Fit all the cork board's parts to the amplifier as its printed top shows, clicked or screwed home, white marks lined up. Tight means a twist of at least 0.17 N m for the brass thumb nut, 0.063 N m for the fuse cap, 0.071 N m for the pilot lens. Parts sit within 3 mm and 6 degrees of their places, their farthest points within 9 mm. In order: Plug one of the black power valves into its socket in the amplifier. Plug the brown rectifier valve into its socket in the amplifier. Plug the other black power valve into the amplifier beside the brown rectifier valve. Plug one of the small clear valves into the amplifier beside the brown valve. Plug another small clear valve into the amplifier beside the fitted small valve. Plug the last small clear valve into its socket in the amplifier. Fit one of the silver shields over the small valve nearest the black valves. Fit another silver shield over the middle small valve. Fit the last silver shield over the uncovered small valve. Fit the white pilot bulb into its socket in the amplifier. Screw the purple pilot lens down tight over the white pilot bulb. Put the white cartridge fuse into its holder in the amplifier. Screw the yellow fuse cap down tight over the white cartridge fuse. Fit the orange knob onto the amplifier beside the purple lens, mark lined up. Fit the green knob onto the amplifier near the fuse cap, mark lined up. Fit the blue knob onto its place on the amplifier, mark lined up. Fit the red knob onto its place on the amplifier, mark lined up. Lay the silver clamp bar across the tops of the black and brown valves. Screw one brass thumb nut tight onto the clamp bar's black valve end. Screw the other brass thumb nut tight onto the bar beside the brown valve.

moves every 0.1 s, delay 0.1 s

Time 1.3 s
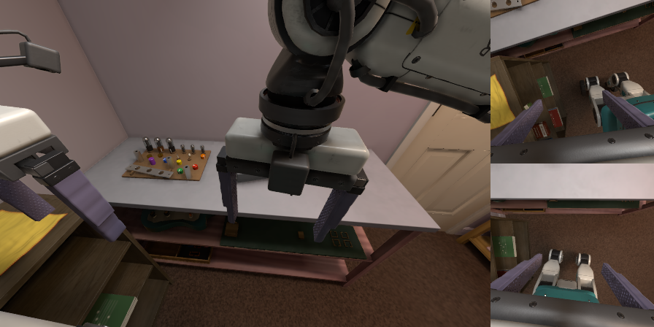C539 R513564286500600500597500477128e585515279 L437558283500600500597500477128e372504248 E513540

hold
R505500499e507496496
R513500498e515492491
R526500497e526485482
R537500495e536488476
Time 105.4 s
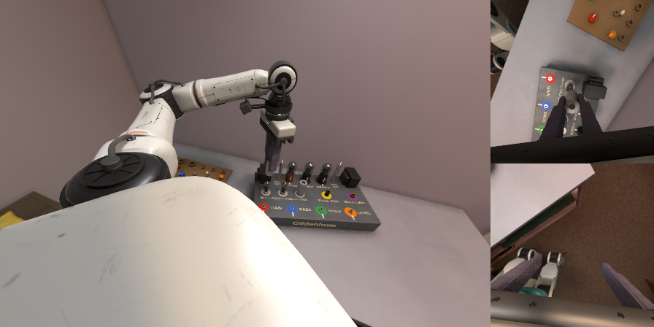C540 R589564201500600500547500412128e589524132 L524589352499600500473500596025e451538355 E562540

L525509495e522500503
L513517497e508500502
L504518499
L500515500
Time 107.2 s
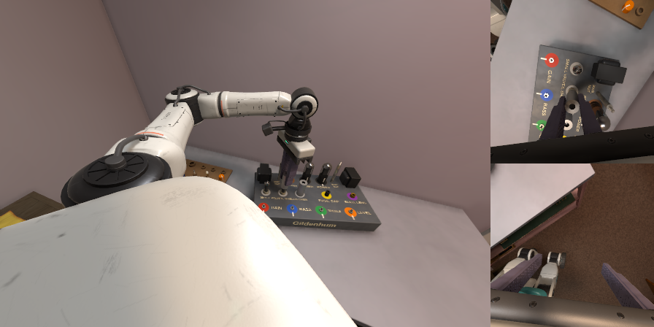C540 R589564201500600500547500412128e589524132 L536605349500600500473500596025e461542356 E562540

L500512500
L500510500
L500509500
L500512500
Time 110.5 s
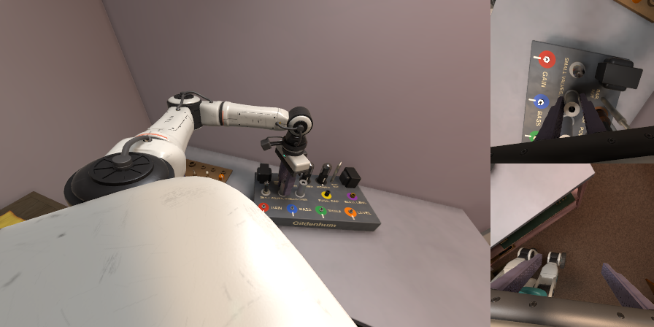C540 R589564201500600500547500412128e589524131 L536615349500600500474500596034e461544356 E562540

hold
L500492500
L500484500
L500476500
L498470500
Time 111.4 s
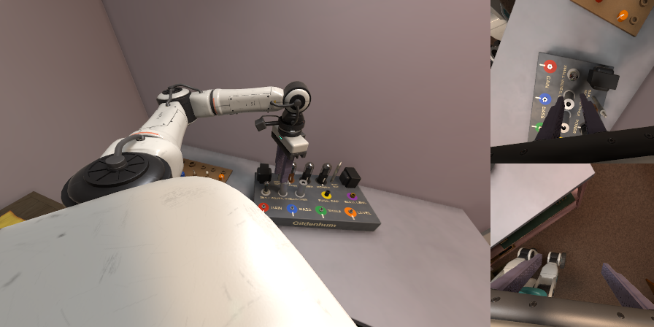C540 R589564201500600500547500412128e589524131 L527599352500600500473500596034e452540355 E562540

L450501517499498500500
L448503517
L448504516500498501500
L449504516e457495477
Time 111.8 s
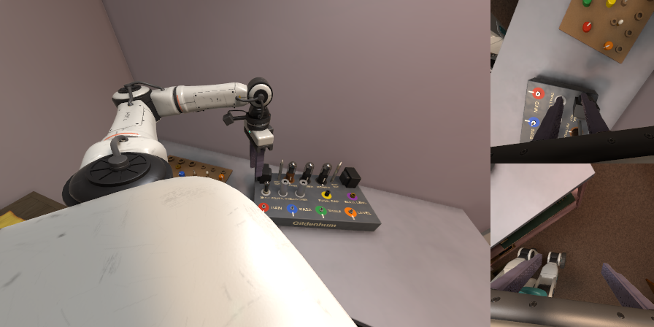C540 R589564201500600500547500412128e589524131 L504600359501600500470500595039e430537347 E562540

L449504517500498501500
L449504517500498500500
L448504517500498501500
L449503517500498501500
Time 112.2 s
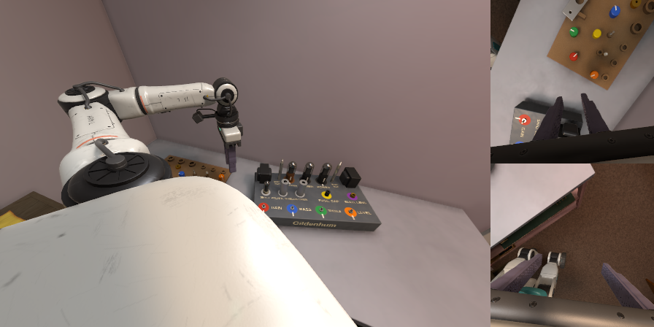C540 R589564201500600500547500412128e589524132 L482602367500600500467500595039e414534334 E562540

L449504517500498500500e476497473
L449504517500498500500e479499474
L449504517500498501500e482498476
L449504516500498501500e486500480
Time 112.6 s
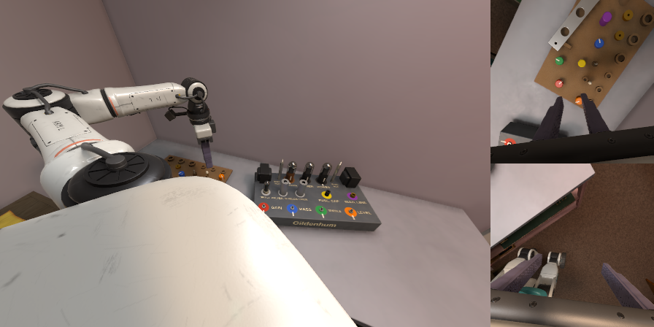C540 R589563201500600500547500412128e589524132 L459603374500600499465501594039e404533323 E562540

L449503517501498500500
L449504517501497500500
L449504517
L449503517500498501500e496503493
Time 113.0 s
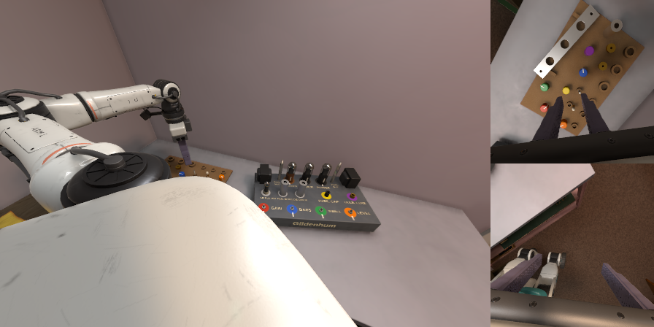C540 R589564201500600500547500412128e589524131 L436606382501600500462500592039e400533316 E562540

L448503517500498501500
L449504517
L449505517501498501500
L451506516
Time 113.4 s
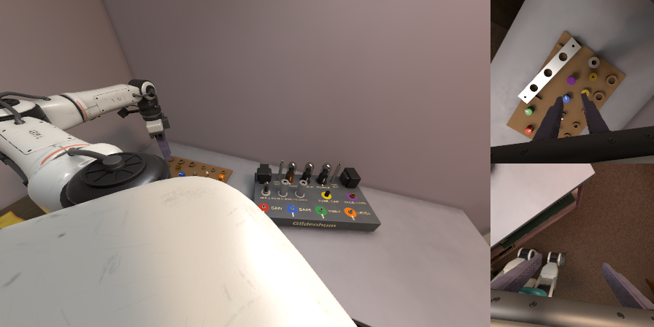C540 R589564201500600500547500412128e589524131 L413607389501600500459501591039e400534315 E562540

L456509515500499501500e505508509
L463513513
L476515509501499501500
L488513505
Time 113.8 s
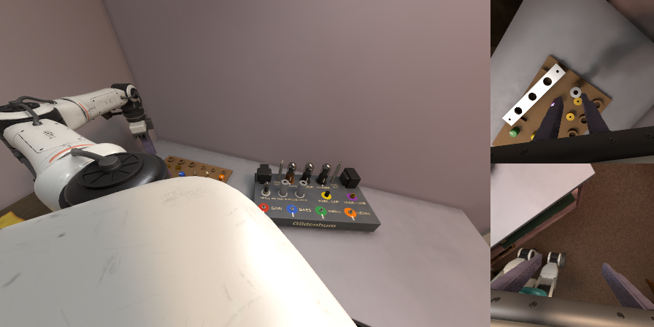C540 R589564201500600500547500412128e589524131 L397613394501600500457501590039e402538319 E562540

L497507502
L500502501
hold
hold
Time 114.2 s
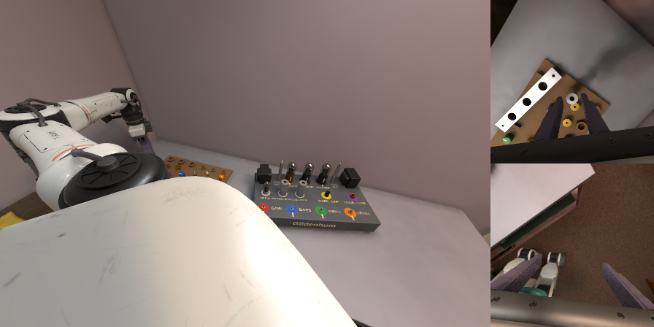C540 R589564201500600500547500412128e589524131 L396614394500600500457500590039e402538320 E562540

L501508500
L501515501
L501519501
L501520500
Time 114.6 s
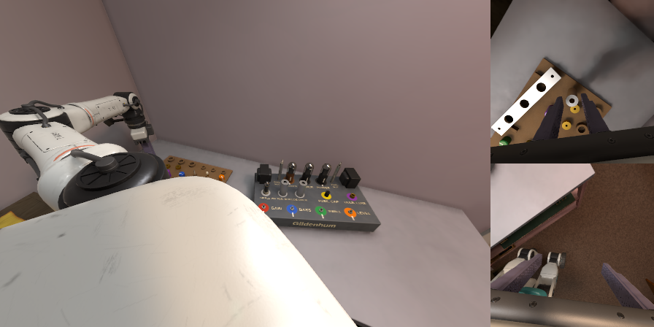C540 R589564201500600500547500412128e589524131 L396619394500600500457500590039e402539320 E562540

L500516500
L500510500
L500505500
hold
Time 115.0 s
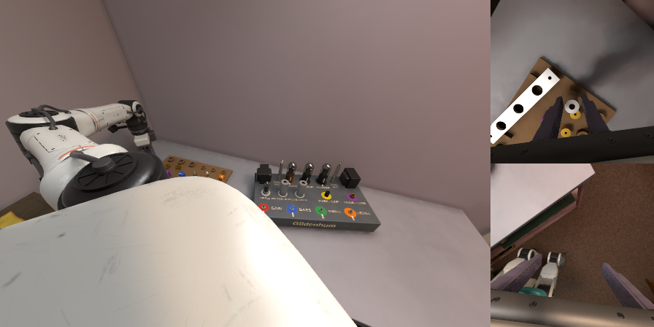C540 R589564201500600500547500412128e589524131 L396625394500600500457500590039e403542321 E562540

hold
L501500500500500500461
hold
hold
hold
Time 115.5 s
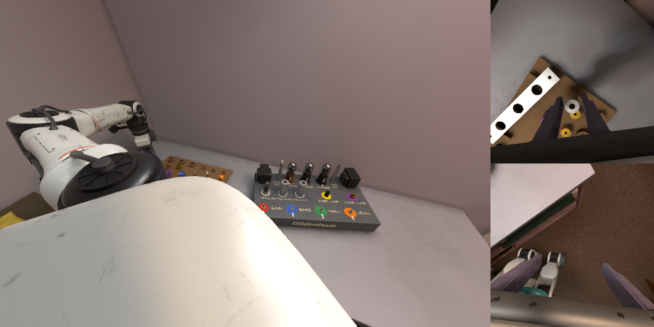C540 R589564201500600500547500412128e589524131 L396625394500600500457500590026e403542321 E562540

hold
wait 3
L500493500
L500485500
L504478498
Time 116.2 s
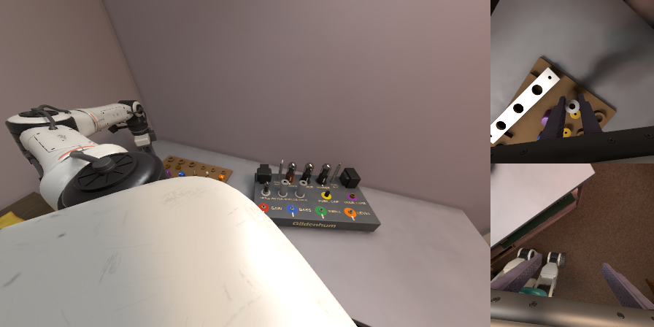C540 R589564201500600500547500412128e589524131 L396623394500600500457500590026e403540321 E562540

L511475496e495494493
L525476491
L539480486
L547485482
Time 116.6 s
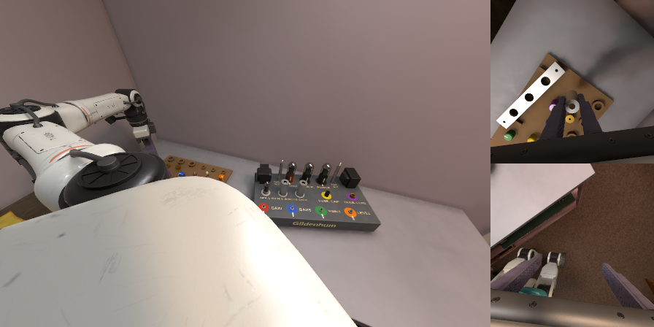C540 R589564201500600500547500412128e589524131 L402614392500600501457499590026e401537317 E562540

L550489482499500499500
L551491482e499499498
L551491481
L551490481
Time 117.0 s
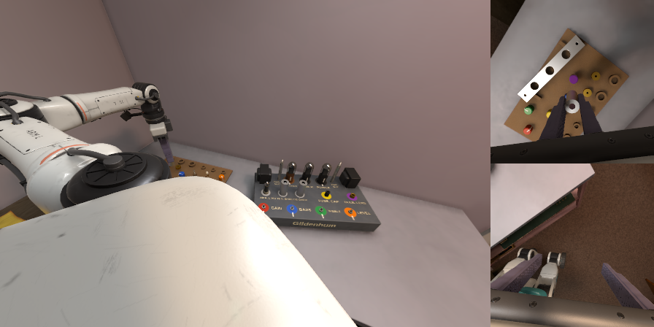C540 R589564201500600500547500412128e589524131 L424608385499600500457499590026e399534314 E562540

L552491482
L552492482e506500511
L551491482e508502514
L551490482e511501518
